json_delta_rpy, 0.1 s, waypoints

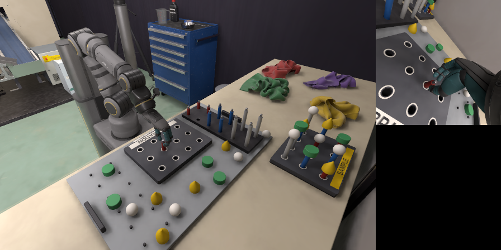R 389 -19 72, 0 0 -100, 100 1 0, 21, tips 13 23 104, 20 57 106, 5 56 105. Base. Camera 799 -297 514, -57 55 -61, 70 71 -1

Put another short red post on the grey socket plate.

{"arm": {"position": {"x": -0.4, "y": 2.4, "z": 7.4}, "grip": 0.31, "thumb": {"thumb_x": 0.0, "thumb_y": -3.0, "thumb_z": 0.0}, "index": {"index_x": 0.0, "index_y": 2.0, "index_z": 0.0}, "middle": {"middle_x": 0.0, "middle_y": 3.0, "middle_z": 0.0}}, "base": {"forward": 0.8, "left": 0.3, "turn_left": 0.0}}
